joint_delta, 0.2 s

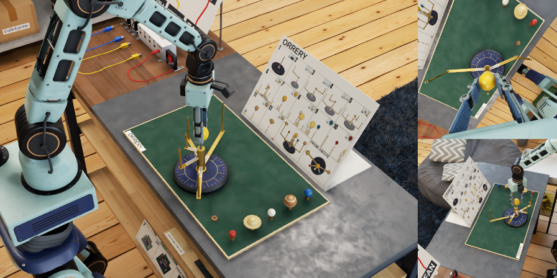R joints 14 19 10 117 -5 44 -136, 447 -37 186, 0 0 -100, -70 -72 0, 40. Torso joints 410. Base. Camera -186 -1033 1242, 41 61 -68, 84 -55 1

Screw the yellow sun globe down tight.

R453499446499526500758490 B500500500
